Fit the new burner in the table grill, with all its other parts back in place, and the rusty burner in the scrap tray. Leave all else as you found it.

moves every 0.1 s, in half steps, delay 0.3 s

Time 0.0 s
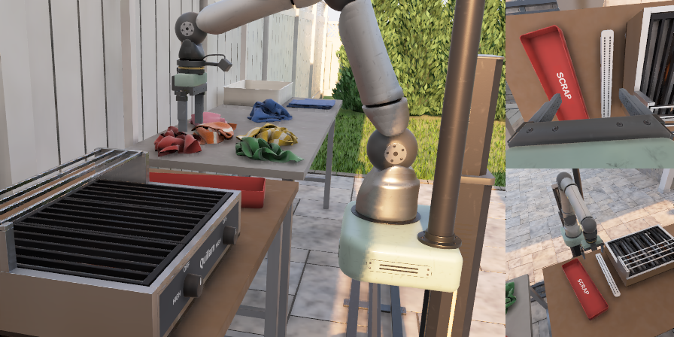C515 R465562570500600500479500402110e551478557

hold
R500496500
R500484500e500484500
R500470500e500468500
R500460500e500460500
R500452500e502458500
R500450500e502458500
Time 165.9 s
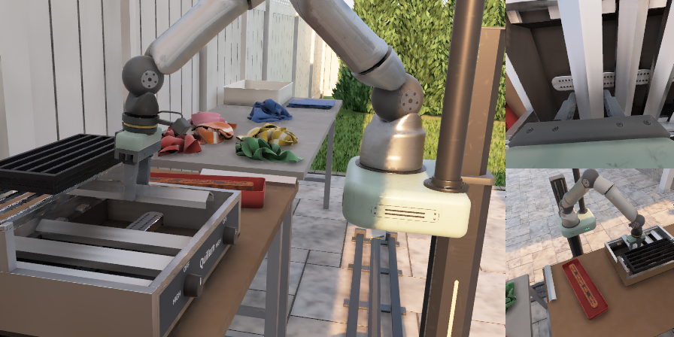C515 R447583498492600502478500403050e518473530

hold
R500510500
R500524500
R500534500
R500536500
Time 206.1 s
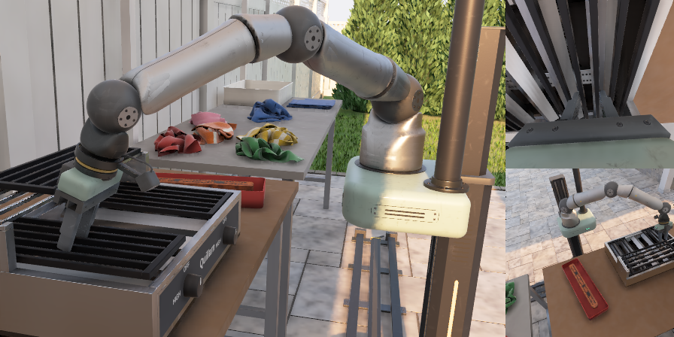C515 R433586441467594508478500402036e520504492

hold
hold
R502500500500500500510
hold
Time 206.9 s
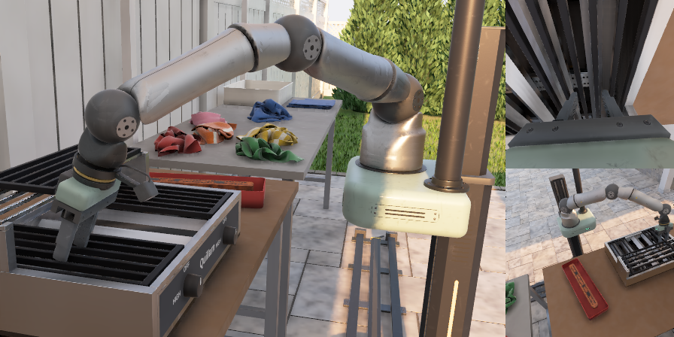C515 R433588440466594508478500403046e520507491

hold
hold
hold
hold
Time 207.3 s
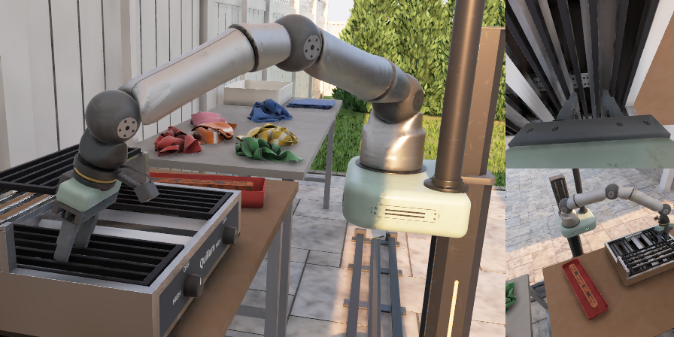C515 R433589440466594508478500403046e520507491

hold
R498502500
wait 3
R500486500
R500470502
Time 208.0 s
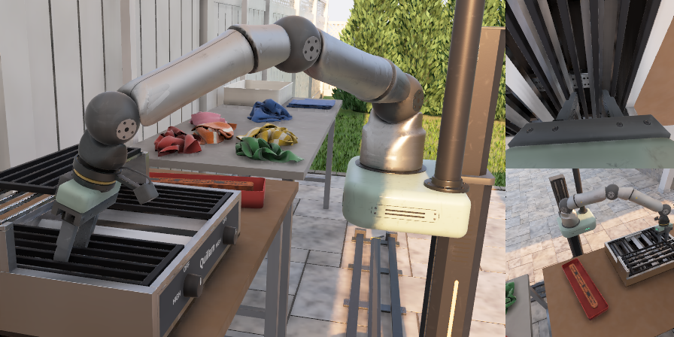C515 R433589440466594508478500403046e520508491

R501448508500496500500
R497432516502490498500
R492424533502480498500
R490428549502472498500
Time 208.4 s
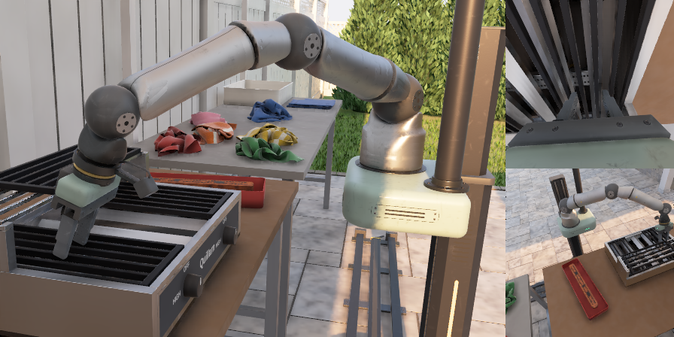C515 R433586440466594508478500403046e520506491

R488438559502468496500
R488454559502464496500
R488466559504464496500
R490470561504466496500
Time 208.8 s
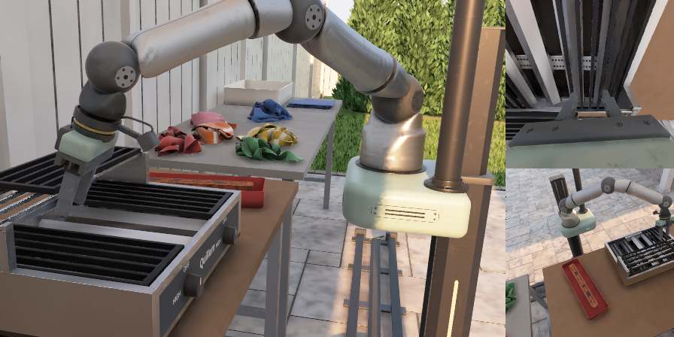C515 R432570447466594504492501400046e521493499

R488476561502466496500
R488478561502464496500
R488482561504464496500
R488484561504466496500
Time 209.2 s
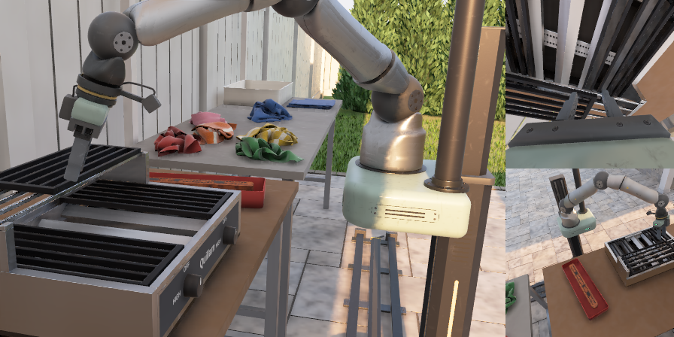C515 R429561461469595497519503402046e520482511

R490486561502466496500
R490486561502464496500
R490488561504464496500
R488490561504466496500
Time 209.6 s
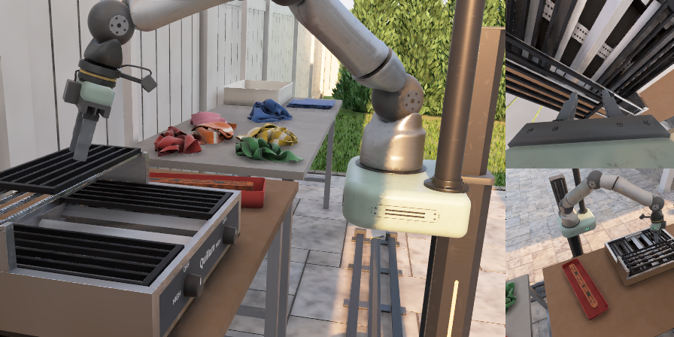C515 R427557474474596491545504411046e517477524

R489490563502466496500
R491490563502464496500
R490490561504464496500
R490490561504466496500
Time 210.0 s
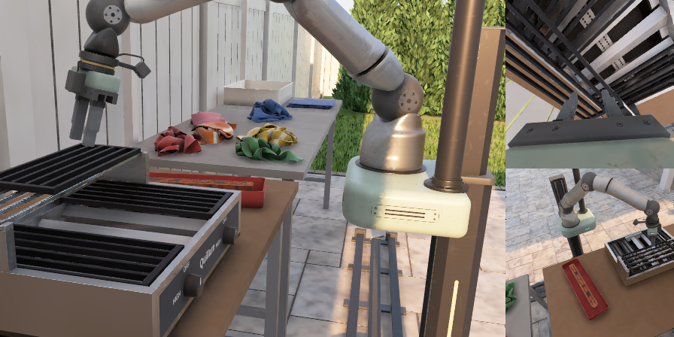C515 R424554488480597487568504427046e515476535

R489492563502466496500
R488494561502466496500
R492498555502468496500
R494498549502472496500
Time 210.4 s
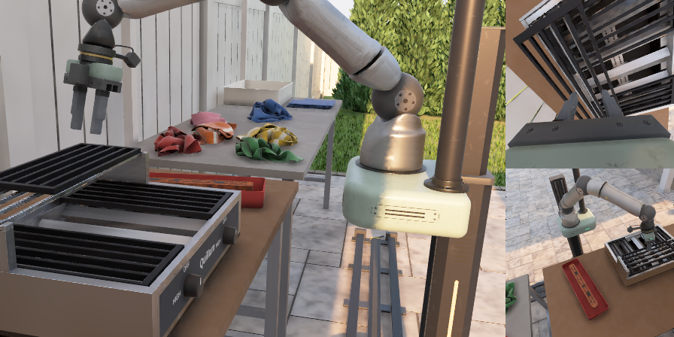C515 R422552502487598484585503448046e512477545

R495502538502480498500
R496506526502486498500
R497506514502492500500
hold
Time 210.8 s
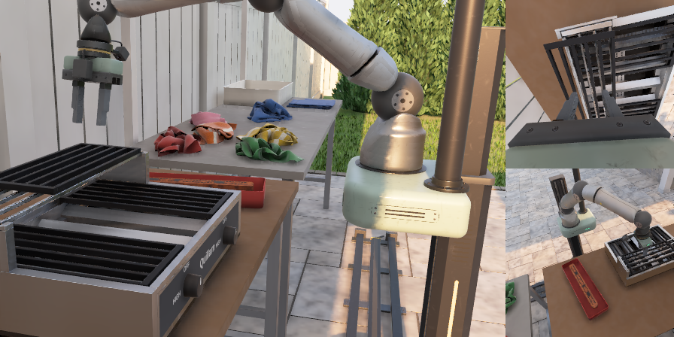C515 R420551515494598482596501471046e509481552

hold
hold
hold
R499504490
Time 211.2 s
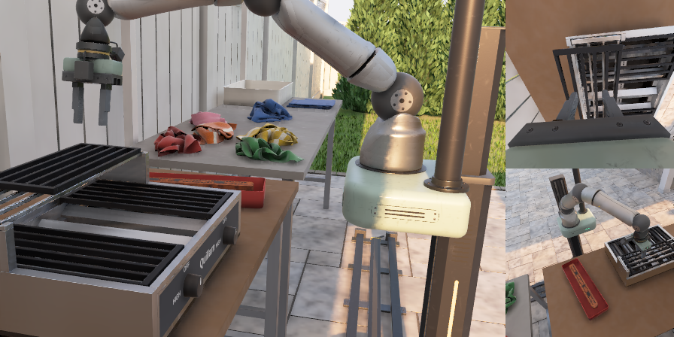C515 R419552518496598483597501477046e508482554

R497506480
R491512463
R486516449
R483528437
R483538435
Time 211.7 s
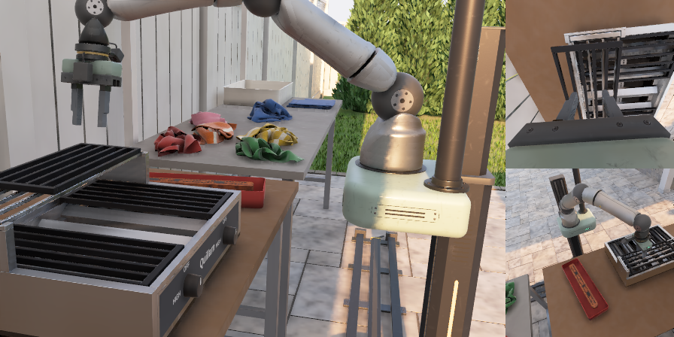C515 R419553516496598483597501477046e507483552

R488544447
R491546465
R495540482
R500532494
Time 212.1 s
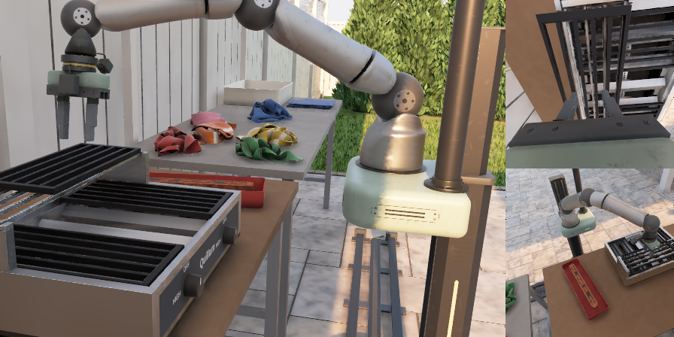C515 R416559503496599483597500477046e503491544

R502518500
R500506502
R498502500
R500500500500500498460
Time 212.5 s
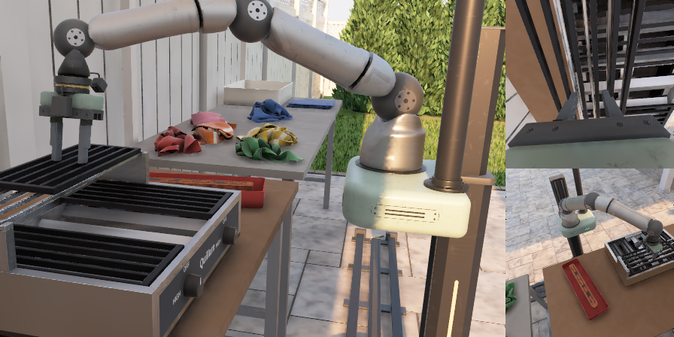C515 R414568498496599483597500477046e500496541

R500500500500500498460
R500500500500500500460
R500500500500500500490
R500500500500500500490
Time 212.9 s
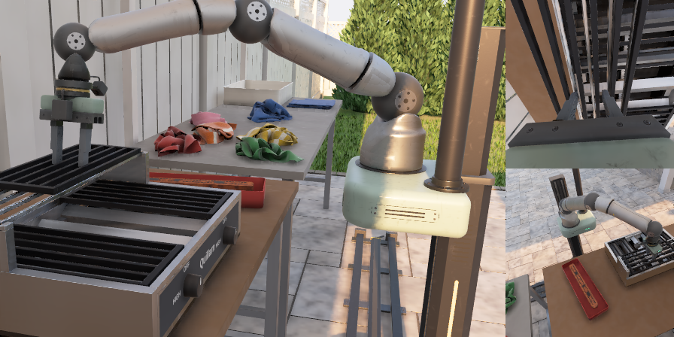C515 R414569498496599483597500477044e500497541

R500500500500500500490
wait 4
R500494500
R500484500
R500466500
R500450500
R500450498
R500454500498500502500
